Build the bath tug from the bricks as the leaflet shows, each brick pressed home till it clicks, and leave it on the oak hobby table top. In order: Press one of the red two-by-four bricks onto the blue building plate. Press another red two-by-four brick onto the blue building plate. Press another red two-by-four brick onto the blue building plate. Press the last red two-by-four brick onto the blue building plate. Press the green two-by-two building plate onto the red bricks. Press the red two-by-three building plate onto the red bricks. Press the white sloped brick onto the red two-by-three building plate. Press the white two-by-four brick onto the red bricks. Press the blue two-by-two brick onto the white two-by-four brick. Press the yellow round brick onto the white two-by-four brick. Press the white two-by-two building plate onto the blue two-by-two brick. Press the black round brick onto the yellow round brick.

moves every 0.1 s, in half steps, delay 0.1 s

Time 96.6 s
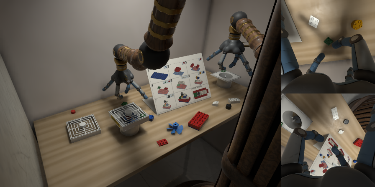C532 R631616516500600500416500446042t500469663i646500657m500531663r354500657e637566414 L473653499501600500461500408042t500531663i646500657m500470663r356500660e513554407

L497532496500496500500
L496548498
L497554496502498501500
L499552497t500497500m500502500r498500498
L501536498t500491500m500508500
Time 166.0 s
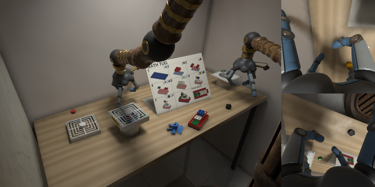C532 R652641508500600500401500489041t500470663i646500658m500530663r357500660e662566404 L477651514509593536597501474042t500531663i643500660m500469663r353500656e517546404

L501494498r504501504
L501488498
L501484498r503500503
L499482497r500499500
L498478495500500500500r498499499
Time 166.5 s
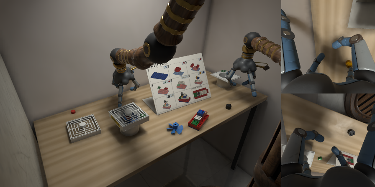C532 R652641508500600500401500489041t500470663i646500658m500530663r357500660e662566404 L477648514509593537597501474042t500531663i643500660m500469663r356500659e518547402

L498458483496502500500
L494438469490504501500r498500498
L488438448484508505500
L484454430476512507500
L481486421472512510500
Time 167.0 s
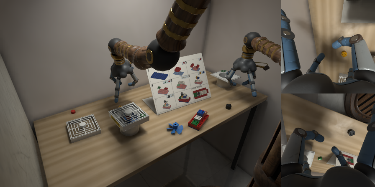C532 R652641508500600500401500489041t500470663i646500658m500530663r357500660e662566404 L474635503507597525595501469042t500531663i643500660m500469663r354500657e520551395

L480520419472512510500
L481546421472512510500
L485558428475512509500
L490558447483508507500
L494550469489504503500
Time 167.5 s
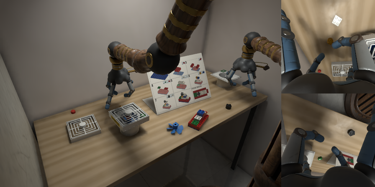C532 R652641508500600500401500489041t500470663i646500658m500530663r357500660e662566404 L470647484501600503591500459042t500531663i643500660m500469663r354500657e519552393

L496534486
L500516496
L501504498
L501500498
hold
hold
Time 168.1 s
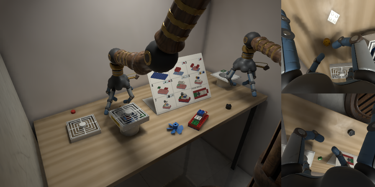C532 R652641508500600501401500489041t500470663i646500658m500530663r357500660e662566404 L469652482500600500591500458042t500531663i643500660m500469663r354500657e518551395

hold
L498502499
L500508500499498502500
L499522502499496502500
L500538504500494500500
L498542504
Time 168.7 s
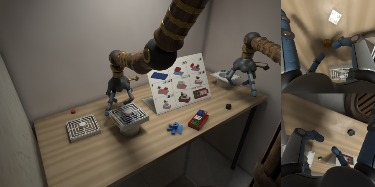C532 R652641508500600501401500489041t500470663i646500658m500530663r357500660e662566404 L469657483500600500592500461042t500531663i643500660m500469663r354500657e517549398

L500538500502498501500t500497500i503500497m500503500
L501526498t500491500m500509500
L502514496t500488500m500513500
Lm500509499
Lt500496497i502500498m500507495r503500502
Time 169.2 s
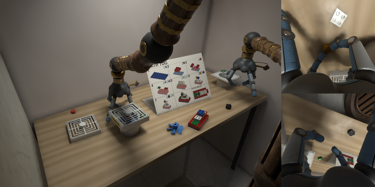C532 R652641508500600501401500489041t500470663i646500658m500530663r357500660e662565404 L469664484499600500592501462025t500521664i642500661m500477665r354500657e515546402

Li501500499r505500504
Li501500499m500506495r505500504
Li501500499r504500504
Li501500499m500507496r504500504
hold
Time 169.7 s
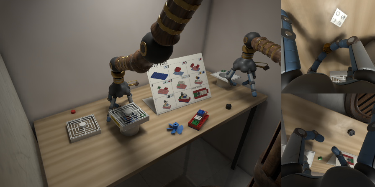C532 R652641508500600500401500489041t500470663i646500658m500530663r357500660e662566404 L469664484499600500592501462025t500522663i639500664m500477663r360500663e515546402

Lt500495497i501500499m500508495r501500500
Lt500494496m500509494
hold
Lt500493495i502500498m501511493r497500497
hold
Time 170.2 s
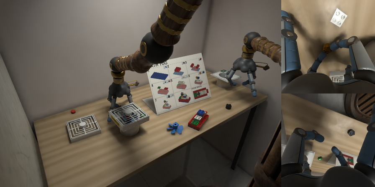C532 R652641508500600500401500489041t500470663i646500658m500530663r357500660e662566404 L469664483499600500592501462025t500522663i636500666m500477663r366500668e515546402

Lt500492494i502500498m500512492r495500497
Lt500491494m499513491
L502492496
L502484496i504500497m500515490r501500501
L499466497t500490493r504500503
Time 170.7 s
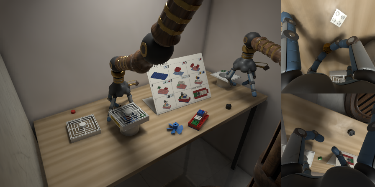C532 R652641508500600500401500489041t500470663i646500658m500530663r357500660e662566404 L469663483499600500592501462025t500522663i633500668m500477663r362500665e516548400

L499440497i504500497m500516489r504500503
L501418498t500489492i503500498m500517489r501500500
L502410496498500499500m500518488r501500501
L502406488t500488491i501500499r503500502
L508404473498502499500m500519487
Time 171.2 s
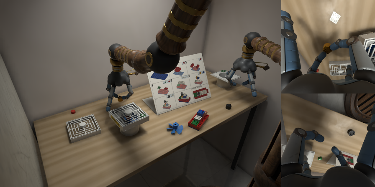C532 R652641508500600500401500489041t500470663i646500658m500530663r357500660e662566404 L469641483499600501592501462024t500522663i636500666m500477663r366500668e520553392

L520408447t500487491m499520486r501500500
L530414423498504499500t500487490i497500502m499521485r501500501
L540424406498506499500t500486489i496500503m500521484r503500502
L548440396498506499500i495500503m500522483
L556460394498506499500t500485489m500523483r501500500
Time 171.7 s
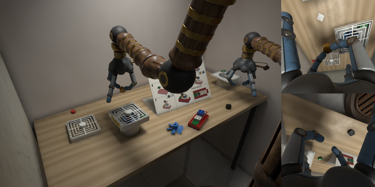C532 R652641508500600500401500489041t500470663i646500658m500530663r357500660e662566404 L478619462499600501591502458024t500521663i631500669m500477663r371500671e532563372

L565482397496506498500t500485488i497500502m500523482r501500500
L574496401496506498500t500484488i495500503m500524482r503500501
L584502409496506498500m500525481r505500503
L592502418498508499500t500483487m500525480r506500503
L601502432498508499500i497500501m500526479r505500503
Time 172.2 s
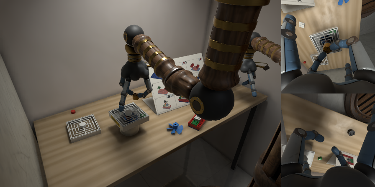C532 R652641508500600500401500489041t500470663i646500658m500530663r357500660e662566404 L499617437499600501588501452024t500521663i625500673m500477664r376500673e551567348

L609502446498506499500
L615500465498506499500t500482486i496500502m500528478r503500501
L619500483498506499500t500482485i495500502m500528477r503500501
L619502499498506499500
L619510512499508497500t500481484i496500502m500529475r502500501e517496486
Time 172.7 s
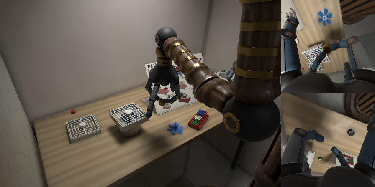C532 R652641508500600501401500489041t500470663i646500658m500530663r357500660e662566405 L534617430499600500584501446024t500521663i618500675m500477664r381500676e563565331

L615524526499508497500
L612540536499506497500
L610554544501506498500i498500501m499530475r502500501
L606564551501508498500
L598568554501508498500
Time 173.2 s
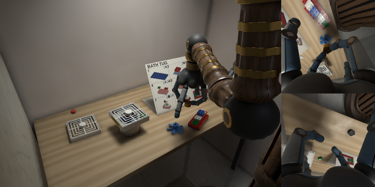C532 R652641508500600501401500489041t500470663i646500658m500530663r357500660e662566405 L562629440499600499581500441024t500521663i616500677m499477664r384500677e561566337

L582568549502506496500
L554564534
L529554518
L511534506
L500516500
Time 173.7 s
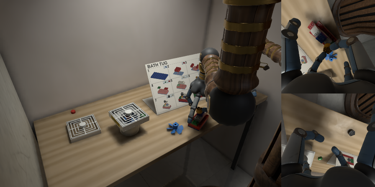C532 R652641509500600500401500489041t500470663i646500658m500530663r357500660e662566404 L576644448499600499579500439024t500521663i616500677m499477664r384500677e557566347

hold
L498502499
hold
Lm502530475
L499498497
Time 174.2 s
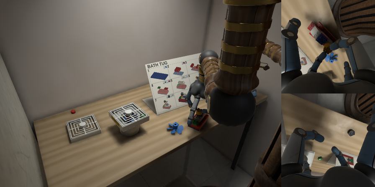C532 R652641508500600500401500489041t500470663i646500658m500530663r357500660e662566404 L576645449500600500579500439024t500521663i616500677m499477664r384500677e557566347

hold
hold
hold
hold
hold
